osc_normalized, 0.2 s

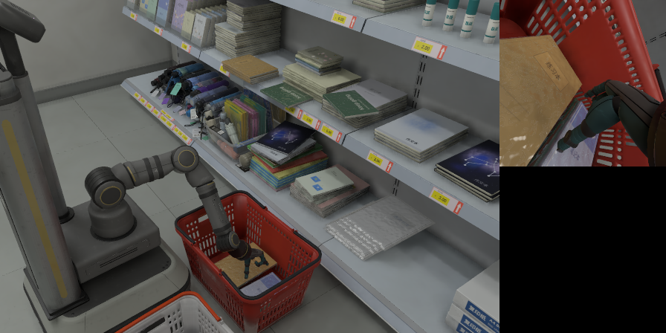R 460 -257 120, 1 -21 -98, 100 2 1, 61, tips 13 -10 103, 13 89 104, 5 37 62. Base. Camera -290 -1172 1378, 51 65 -56, 79 -62 0

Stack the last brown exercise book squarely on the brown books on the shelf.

[0.005, -0.014, -0.109, 0.000, 0.000, 0.000, -0.50, 0.000, 0.000, 0.000, 0.000, 0.000, 0.000, 0.000, 0.000, 0.000, 0.000, 0.000, 0.000]
